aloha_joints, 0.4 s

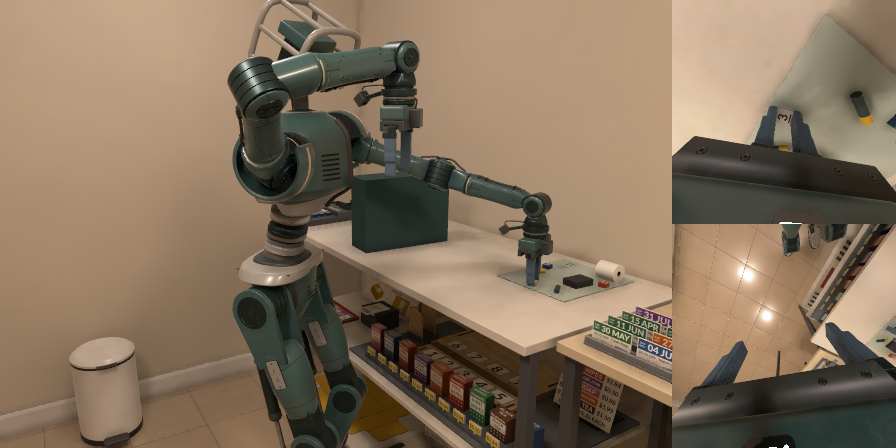R joints 148 55 -117 115 -53 98 -125, 343 -237 397, 0 0 -100, 0 100 0, 110. L joints 68 23 -75 45 71 -79 -1, 608 240 24, 1 -1 -100, 38 93 0, 21. Torso joints 469. Base. Camera 619 -1332 562, -34 91 -24, 94 35 -2
[1.187, 0.395, -1.302, 0.786, 1.244, -1.387, -0.015, 0.19, 2.575, 0.953, -2.035, 2.012, -0.918, 1.702, -2.174, 1.00, 0.469, 0.000, 0.000, 0.000]

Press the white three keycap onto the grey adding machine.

[1.248, 0.477, -1.329, 0.924, 1.292, -1.459, 0.050, 0.11, 2.575, 0.954, -2.035, 2.014, -0.919, 1.700, -2.173, 1.00, 0.470, 0.000, 0.000, 0.000]
